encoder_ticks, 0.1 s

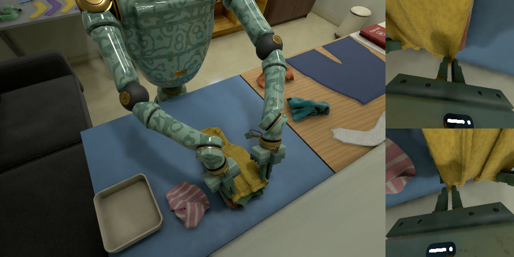R joints 59 4 -49 48 52 -66 47, 678 -64 91, 50 21 -84, -11 98 18, 10. L joints 72 10 -83 47 74 -51 52, 684 77 92, 51 -22 -83, 12 98 -18, 10. Torso joints 382. Base. Camera 774 -272 746, -49 27 -83, 45 89 2
2720,2089,1495,2593,2638,1298,2587,10,2866,2166,1099,2581,2890,1467,2645,10,382,0,0,2048

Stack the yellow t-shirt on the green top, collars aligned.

2719,2092,1496,2597,2639,1291,2590,16,2867,2169,1101,2582,2893,1464,2644,15,382,0,0,2048
